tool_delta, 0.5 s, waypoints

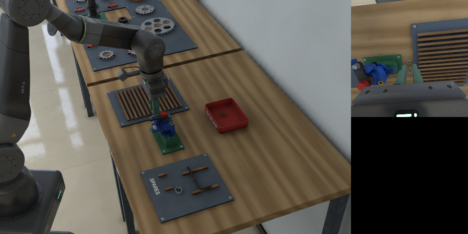R -106 891 1136, 0 100 0, -34 0 94, 16. Base. Camera 941, -3 63 77, 100 5 0

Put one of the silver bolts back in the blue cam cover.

R501499519 B500500500
